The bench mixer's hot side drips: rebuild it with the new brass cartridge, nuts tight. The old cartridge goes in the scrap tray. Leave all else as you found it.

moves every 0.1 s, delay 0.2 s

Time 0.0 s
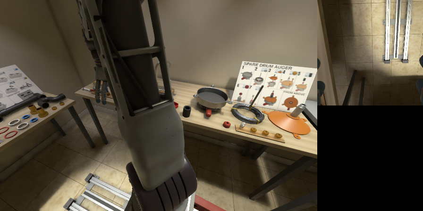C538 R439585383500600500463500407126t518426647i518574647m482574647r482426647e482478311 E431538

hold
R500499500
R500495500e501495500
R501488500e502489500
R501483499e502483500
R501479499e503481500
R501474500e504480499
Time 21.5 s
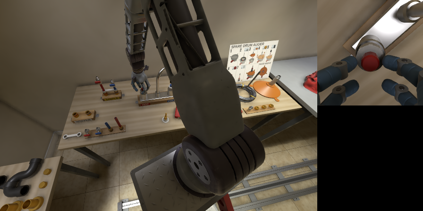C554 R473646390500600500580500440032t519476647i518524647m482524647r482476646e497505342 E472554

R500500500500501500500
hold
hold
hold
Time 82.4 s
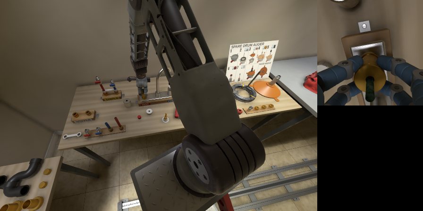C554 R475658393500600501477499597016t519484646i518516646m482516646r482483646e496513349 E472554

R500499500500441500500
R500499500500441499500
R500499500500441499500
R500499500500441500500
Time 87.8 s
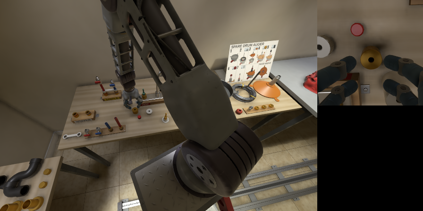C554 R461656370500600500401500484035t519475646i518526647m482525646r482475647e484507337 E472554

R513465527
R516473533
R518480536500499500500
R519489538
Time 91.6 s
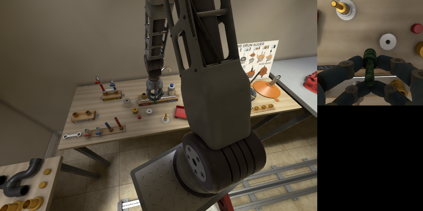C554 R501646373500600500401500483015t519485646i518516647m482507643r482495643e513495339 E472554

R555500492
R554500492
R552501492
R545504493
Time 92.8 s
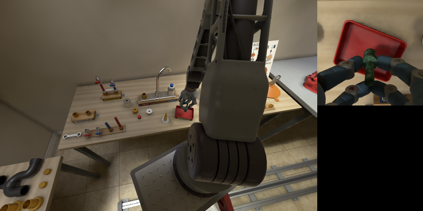C554 R546660365500600500402500482015t519485646i518516647m482507643r482495643e543504350 E472554

hold
R500513500
R500526500
R499527500
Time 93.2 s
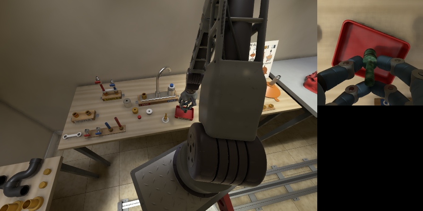C554 R546661365500600500402500482015t519485646i518516647m482507643r482495643e544504350 E472554

R500517499
R500508500
hold
hold
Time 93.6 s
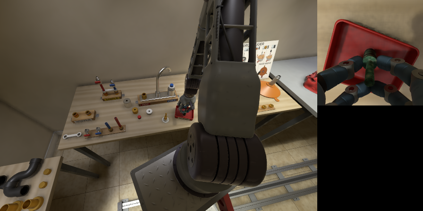C554 R546671365500600500402500482015t519485646i518516647m482507643r482495643e544513357 E472554

hold
Rt500506498i500491497m500496499r500503499
R500501500t500501500i500499500m500499500r500501500
R500501500500499500500t500499500i500501500m500501500r500499500
hold
Rt500499500i500501500m500501500r500499500
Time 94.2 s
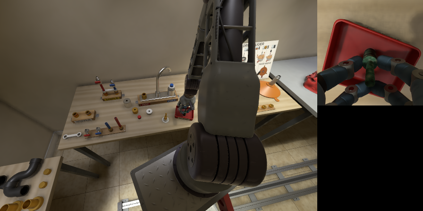C554 R546671365500600500402500482016t519484647i518517647m482507644r482494644e544513357 E472554

R500500500500499500500t500499500m500501500r500499500
Rt500495499i500505499m500505500r500495500
R500498500t500491500i500508500m500512502r500486502
R500487500t500493500i500507500m500514503r500485503
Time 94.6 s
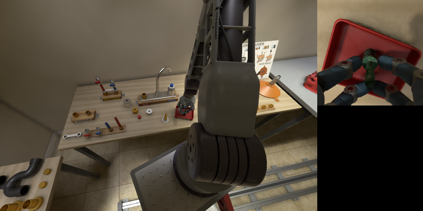C554 R546671365500600500402500481020t519483647i518518647m482509644r482493644e544513357 E472554

R499475499i500504500r500487502
R496468499m500507501
R492469498
R484474496m500502500r500498500
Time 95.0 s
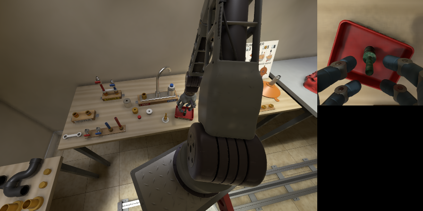C554 R545664365500600500402500481034t519475647i518525647m482522646r482478646e544508354 E472554

R476480494500501500500
R467488491
R460494489
R454499488
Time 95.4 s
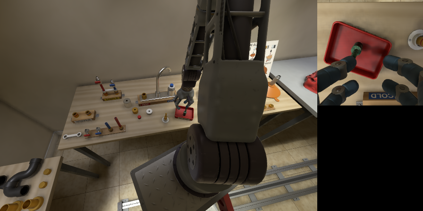C554 R535653363500600500402500481034t519475647i518525647m482524646r482475646e535497345 E472554

R453499488500501500500
R459499490
R469499492
R483500495
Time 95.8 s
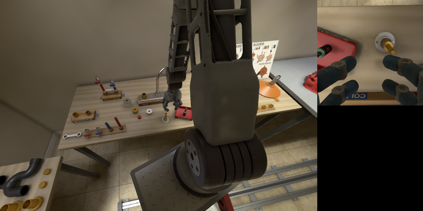C554 R519653358500600500402500482034t519475647i518525647m482524646r482475646e523496343 E472554

hold
hold
hold
R500511499
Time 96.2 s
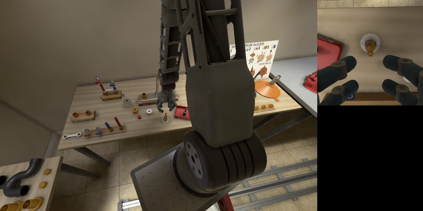C554 R512652357500600500402500482034t519475647i518525647m482524646r482475646e516496341 E472554

R500523499
R500533500
R500535500
R500531500500500500500
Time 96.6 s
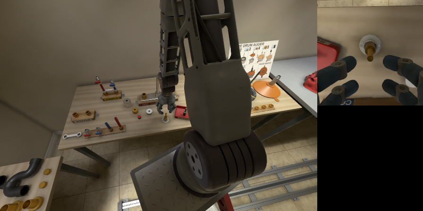C554 R512659356500600500402500482034t519475647i518525647m482524646r482475646e515500345 E472554

R500522500
R500511500
R500504500
hold
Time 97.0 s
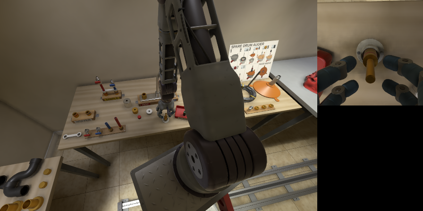C554 R512670356500600500402500482034t519475647i518525647m482524646r482475646e513512354 E472554

hold
Rt500504500i500497500m500498500r500502500
R499500500t500507500i500493500m500494500r500506500
R499500500500501500500t500510500i500490500m500491500r500509500
R500500500t500511500i500488500m500489500r500511500
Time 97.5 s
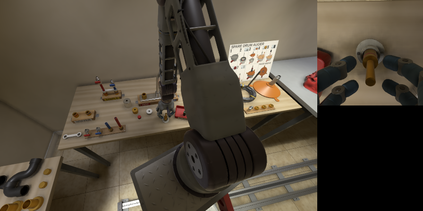C554 R512671356500600500402500482033t519476647i518525647m482524646r482476646e512513355 E472554

R501500500500501500500t500505500i500495500m500494500r500509500
Rt500500499i500500499m500496500r500504500
R500500500500501500500t500504498i500495498
R500498500t500509497i500488496m500493497r500506497
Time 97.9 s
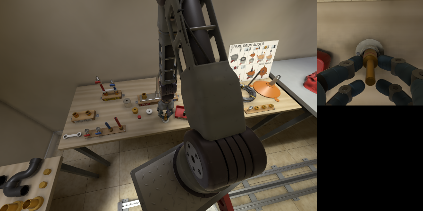C554 R512671356500600500401500483016t519485647i518517648m482514646r482486646e512513354 E472554

R500489500t500513496i500482494m500487495r500512495
R500477500t500513495i500480493m500486494r500514494
R500464500t500513495i500480492r500509496
R498457501
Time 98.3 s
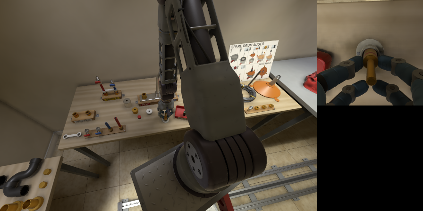C554 R512669356500600500401500484015t519486647i518517647m482508644r482492644e513511353 E472554

R493460504
R486468508
R479479513
R472487519500499500500
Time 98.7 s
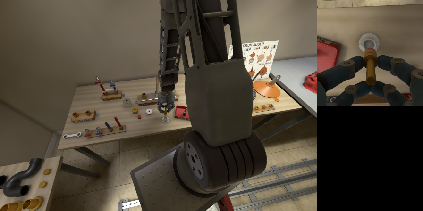C554 R511653357500600500401500484014t519486647i518516647m482506643r482494643e515496341 E472554

R463494524
R457497528
R457499533
R460498537
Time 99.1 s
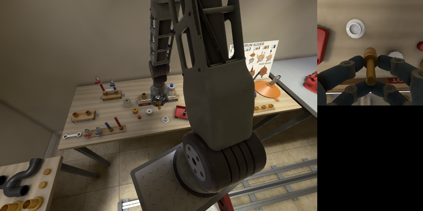C554 R497646366500600500401500483014t519486647i518516647m482506643r482494643e507494336 E472554

R465498541
R470498545
R477499544500499500500
R482501539
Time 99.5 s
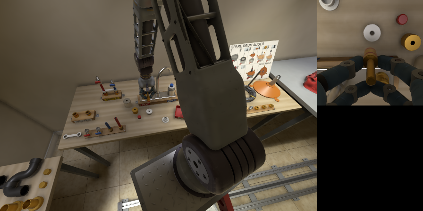C554 R483646380500600500401500483014t519486647i518516647m482506643r482494643e501499339 E472554

R489509527
R494516516
R498513507
R499505502
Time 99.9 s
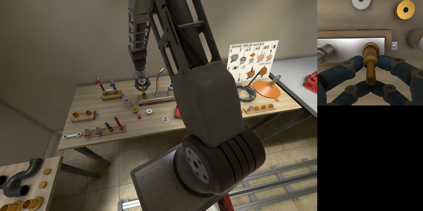C554 R475647396500600499402500482014t519486647i518516647m482506643r482494643e498507345 E472554

hold
hold
hold
R500501500
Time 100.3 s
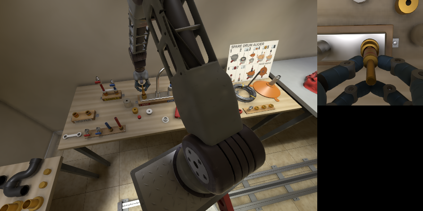C554 R474650398500600500402500482014t519486647i518516647m482506643r482494643e497510347 E472554

R501503501
R501504501
R500505501
R500505500
R500506500
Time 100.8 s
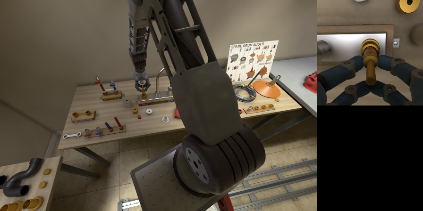C554 R475651398500600500402500482014t519486647i518516647m482506643r482494643e497511348 E472554

R500505500
R500505501
R500505500
R500506500
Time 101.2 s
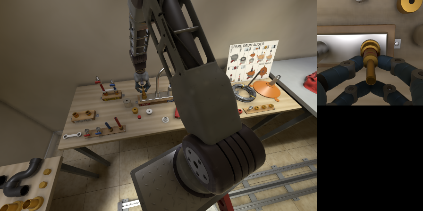C554 R475654398500600500402500482014t519486647i518516647m482506643r482494643e497513349 E472554

R500506500
R500505500
R500505500
R500505500
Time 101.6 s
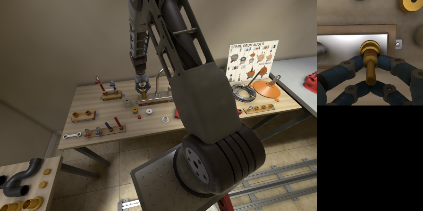C554 R475656398500600500402500482014t519486647i518516647m482506643r482494643e496514350 E472554

R500506500
R500505500
hold
R500500500
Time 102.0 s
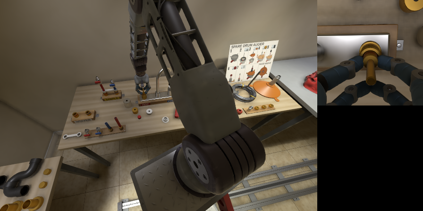C554 R475658398500600500402500482014t519486647i518516647m482506643r482494643e496516351 E472554

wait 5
Rt500510496i500486495m500494498r500505498
Rt500503499i500495499m500498499r500502499
R500500500500501500500t500499500i500501500m500501500r500499500
hold
Ri500501500m500501500r500499500
